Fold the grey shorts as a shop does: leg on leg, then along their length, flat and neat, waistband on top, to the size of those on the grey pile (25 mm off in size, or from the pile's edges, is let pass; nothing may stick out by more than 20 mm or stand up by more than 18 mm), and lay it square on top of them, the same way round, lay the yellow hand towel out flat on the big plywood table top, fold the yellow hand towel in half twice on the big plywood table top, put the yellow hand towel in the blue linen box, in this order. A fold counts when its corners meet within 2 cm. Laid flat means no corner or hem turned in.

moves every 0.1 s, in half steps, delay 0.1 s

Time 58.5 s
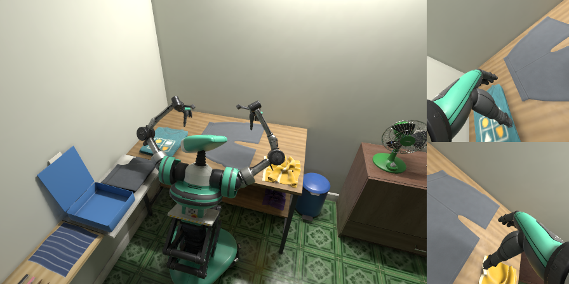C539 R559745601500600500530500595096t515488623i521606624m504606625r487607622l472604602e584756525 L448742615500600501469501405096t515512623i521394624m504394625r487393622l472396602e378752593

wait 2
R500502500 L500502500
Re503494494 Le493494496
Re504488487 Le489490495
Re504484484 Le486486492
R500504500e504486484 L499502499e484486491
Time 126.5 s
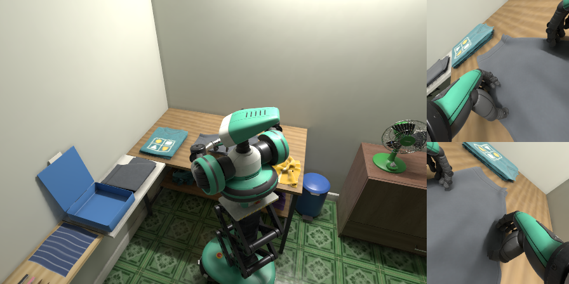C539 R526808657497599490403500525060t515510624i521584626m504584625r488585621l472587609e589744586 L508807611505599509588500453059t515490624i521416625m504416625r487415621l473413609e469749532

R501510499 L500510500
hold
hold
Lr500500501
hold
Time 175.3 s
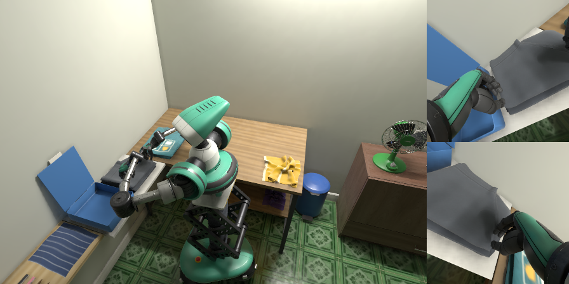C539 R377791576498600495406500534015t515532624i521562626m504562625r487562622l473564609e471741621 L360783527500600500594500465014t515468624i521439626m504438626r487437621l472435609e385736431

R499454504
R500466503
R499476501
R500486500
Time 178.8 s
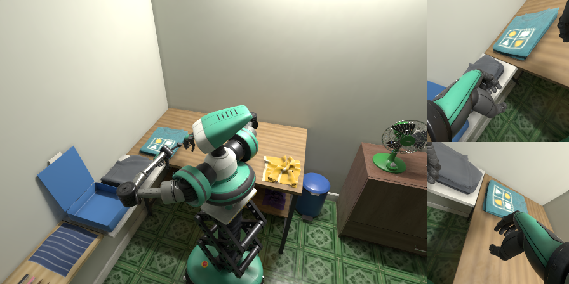C539 R452781583495600495421500562034t515522624i521571626m504571625r487572622l472574609e556735595 L414780545504600505567501426034t515478624i521429626m504428626r487429622l472427609e387737448

B494501489
B497499492
B495497486
B491495476
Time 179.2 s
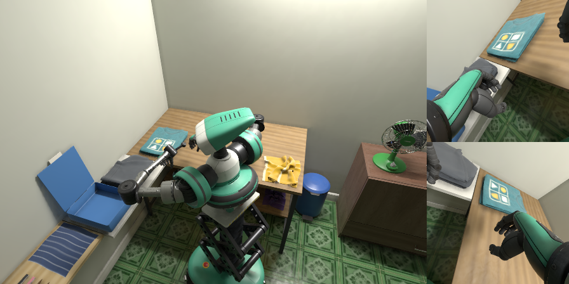C539 R459781583495600495425500566034t515522624i521571626m504571625r487572622l472574609e564735589 L419781547505600505563501422034t515478624i521429626m504428626r487429622l472427609e388737451

B488494467
B485493459
B482491451
B479490443
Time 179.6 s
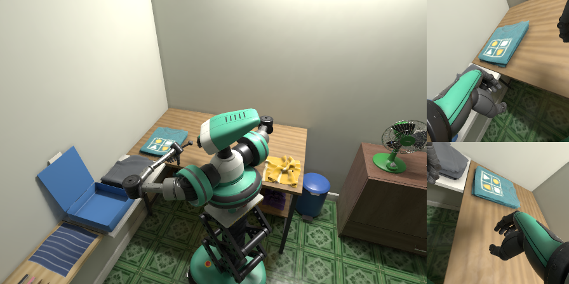C539 R478781586495600495432500574034t515522624i521571626m504571625r487572622l472574609e586735578 L435780554505600504554501416034t515478624i521429626m504428626r487429622l472427609e394737464

B476489436
B474488430
B473488425
B471487421
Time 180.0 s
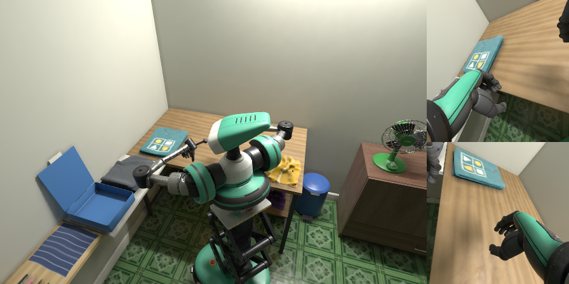C539 R511781585494600496448500585034t515522624i521571626m504571625r487572622l472574609e617735555 L462780562506600503536500407034t515478624i521429626m504428626r487429622l472427609e405737483

B470487419
B469486417
B469486416
B469486417
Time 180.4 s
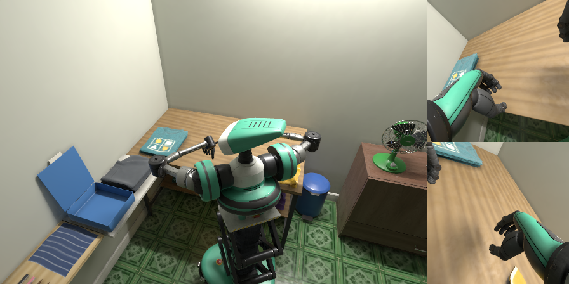C539 R551781576493600498470500595034t515522624i521571626m504571625r487572622l472574609e647735521 L498781565507600501513500401034t515478624i521429626m504428626r487429622l472427609e424737502

B469487418
B470487421
B472488425
B474488429
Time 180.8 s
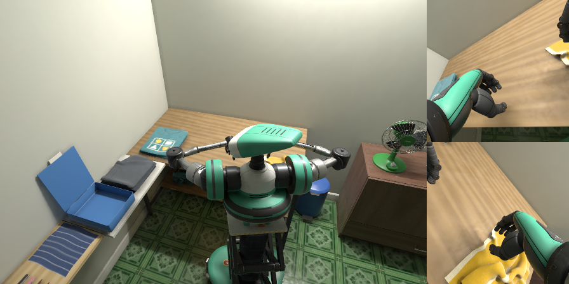C539 R583781559493600499491500600034t515522624i521571626m504571625r487572622l472574609e663735491 L529780560507600500492500400034t515478624i521429626m504428626r487429622l472427609e440737513

R499500501500498500500 B476489434
B479490441
R499500499500500500500 B481491448
R497498500 B484492456
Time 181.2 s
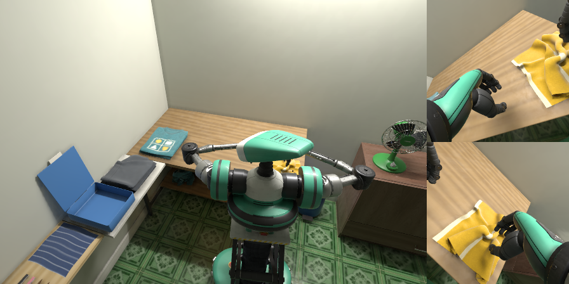C539 R611781537493600501512500599034t515522624i521571626m504571625r487572622l472574609e675735449 L559780549506600499471501404034t515478624i521429626m504428626r487429622l472427609e464737522

B487494465
B490495473
B493497482
hold
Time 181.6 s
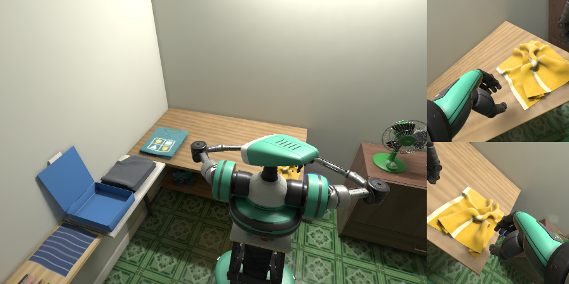C539 R622781524493600502521500598034t515522624i521571626m504571625r487572622l472574609e677735433 L571780541506600498461501408034t515478624i521429626m504428626r487429622l472427609e473737524

hold
hold
hold
hold
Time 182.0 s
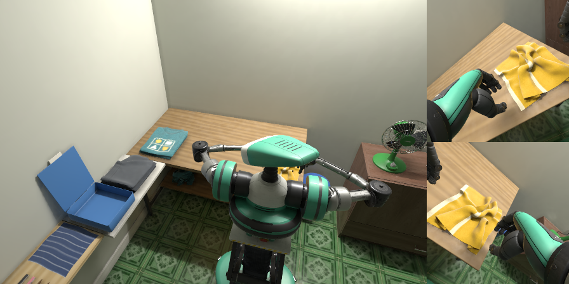C539 R622781524493600502522500598034t515522624i521571626m504571625r487572622l472574609e677735433 L572781541506600498461500408034t515478624i521429626m504428626r487429622l472427609e473737524

R504498507 L504498507
R509500520 L508500518
R514502535 L512502531
R518502545500502500500 L515502539
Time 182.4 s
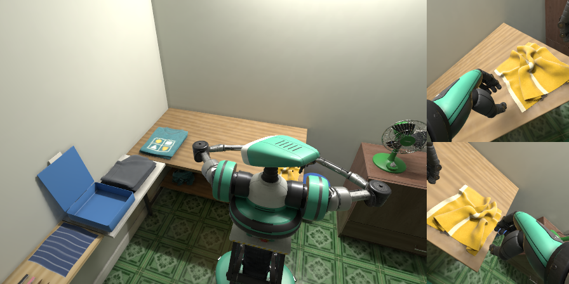C539 R624781526493600502522500598034t515522624i521571626m504571625r487572622l472574609e677736435 L573780544506600498461500408034t515478624i521429626m504428626r487429622l472427609e474737524

R523502555 L520504549
R526504560 L523506555
R526508563 L523508557
R524510562501502499500 L524510556e529498508
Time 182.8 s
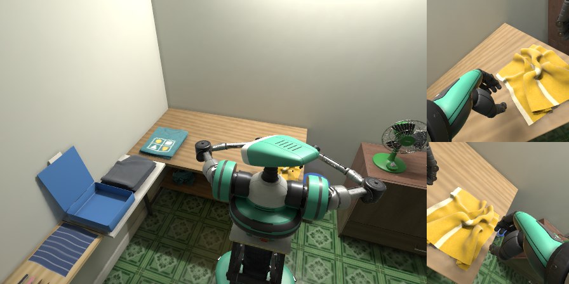C539 R628782538493600501523500597034t515522624i521571626m504571625r487572622l472574609e674738443 L577781554506600497461500408034t515478624i521429626m504428626r487429622l472427609e479738526

R523512560 L523512555
R523512557501502499500 L521512553
R521514556e485502536 L521514550
R520516555501502501500 L521514550
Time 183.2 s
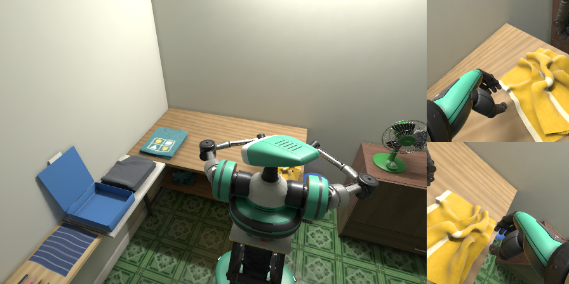C539 R633785551493600501524500597034t515522624i521571626m504571625r487572622l472574609e671739452 L582784566506600497461500408034t515478624i521429626m504428626r487429622l472427609e485738528

R518518550 L520518549
R517524549501502499500 L521524548
R514532549501502499500 L521532545
R513540545 L518540542
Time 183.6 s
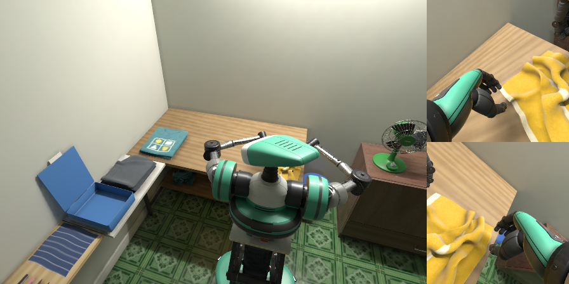C539 R636788561493600501525500597034t515522624i521571626m504571625r487572622l472574609e668741457 L586788576506600497461500408034t515478624i521429626m504428626r487429622l472427609e491740528

R511542538 L515542536
R508538529 L512538528
R505530521 L509530520
R503520514 L507522513e516502501
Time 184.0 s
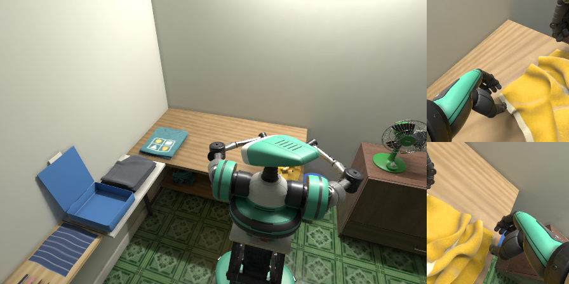C539 R639798570493600501525500597034t515522624i521571626m504571625r487572622l472574609e662745464 L590797584506600497461500408034t515478624i521429626m504428626r487429622l472427609e499744528

R502510507 L504512507500498500500
hold
hold
hold
